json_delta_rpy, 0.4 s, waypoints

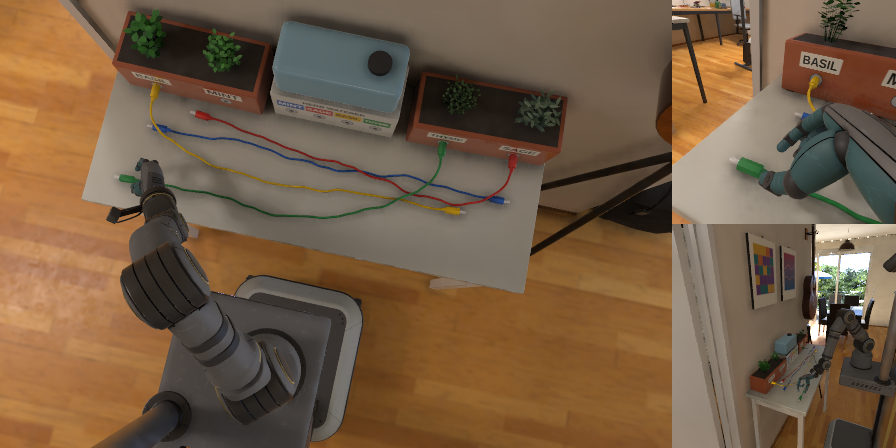R 369 355 41, -2 63 -78, 100 4 0, 16, tips 12 19 104, 12 59 105, 5 37 62. Base. Camera 211 -80 1138, 14 1 -99, 21 -98 2

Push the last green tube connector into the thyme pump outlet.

{"arm": {"position": {"x": -1.0, "y": 15.3, "z": -17.6}, "thumb": {"thumb_x": 0.2, "thumb_y": -0.1, "thumb_z": 0.0}, "index": {"index_x": -0.2, "index_y": 0.1, "index_z": 0.0}, "middle": {"middle_x": -0.1, "middle_y": 0.1, "middle_z": -0.5}}, "base": {"forward": 0.0, "left": 0.2, "turn_left": 0.0}}
